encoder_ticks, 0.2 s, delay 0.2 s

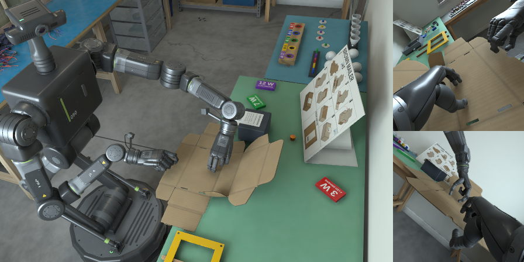R joints 5 13 -50 120 -38 -54 47, 407 15 801, 56 14 -82, 79 21 57, 28, tips 16 17 107, 16 77 107, 6 43 74, -10 40 66, -21 39 60. L joints 76 14 -75 40 110 -77 -69, 572 71 818, -16 -2 -99, 0 100 -2, 43, tips 16 -18 125, 24 -77 125, 6 -76 125, -10 -40 66, -21 -39 60. Torso joints 261. Base. Camera 873 -703 1825, -30 64 -70, 94 34 -9
2100,2198,1481,3409,1611,1435,2587,28,16,17,107,16,77,107,6,43,74,-10,40,66,-21,39,60,2916,2208,1195,2498,3300,1172,1259,43,16,-18,125,24,-77,125,6,-76,125,-10,-40,66,-21,-39,60,261,0,0,2048

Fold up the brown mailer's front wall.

2139,2190,1496,3379,1649,1440,2577,28,16,16,107,16,77,107,6,43,74,-10,40,66,-21,39,60,2910,2200,1189,2480,3293,1175,1257,47,17,-19,125,24,-77,125,4,-85,128,-10,-40,66,-21,-40,59,260,0,0,2048
